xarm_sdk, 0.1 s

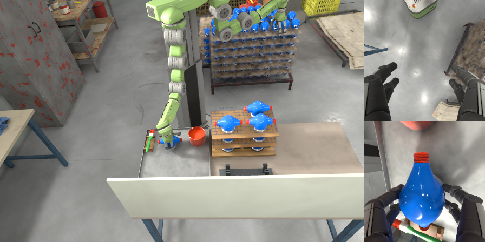R 234 -495 51, -24 21 -95, 71 -63 -32, 75, tips 19 -47 147, 18 44 146, -18 44 146, -18 -47 146. L 263 644 373, 1 -1 -100, -87 50 -1, 111, tips 18 64 147, 18 -64 146, -18 -64 147, -18 64 147. Base. Camera 1197 -1039 1396, -56 39 -73, 67 73 -12
right.set_servo_cartesian([233.5, -495.2, 50.6, -161.3, 0.1, 48.4])
right.set_gripper_position(503)
right.move_thumb(18.9, -46.9, 146.8)
right.move_index(18.4, 43.8, 146.3)
right.move_middle(-18.4, 44.0, 146.3)
right.move_ring(-18.4, -46.8, 146.3)
left.set_servo_cartesian([262.8, 644.2, 372.8, -179.5, -0.1, -120.1])
left.set_gripper_position(751)
left.move_thumb(18.1, 63.6, 146.6)
left.move_index(18.4, -63.8, 146.4)
left.move_middle(-18.4, -63.7, 146.8)
left.move_ring(-18.4, 63.8, 146.7)
base.move(0.0, 0.0, 0.0)

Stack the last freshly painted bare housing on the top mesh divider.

right.set_servo_cartesian([232.2, -493.8, 49.7, -161.0, 0.0, 48.5])
right.set_gripper_position(387)
right.move_thumb(18.9, -9.1, 137.8)
right.move_index(18.4, -11.3, 125.2)
right.move_middle(-18.4, -11.7, 124.8)
right.move_ring(-18.4, 10.2, 126.3)
left.set_servo_cartesian([262.4, 644.1, 373.1, -179.6, 0.0, -120.1])
left.set_gripper_position(753)
left.move_thumb(18.0, 63.8, 146.5)
left.move_index(18.4, -64.2, 146.4)
left.move_middle(-18.4, -64.0, 146.7)
left.move_ring(-18.4, 64.1, 146.6)
base.move(-0.1, 0.1, 0.0)
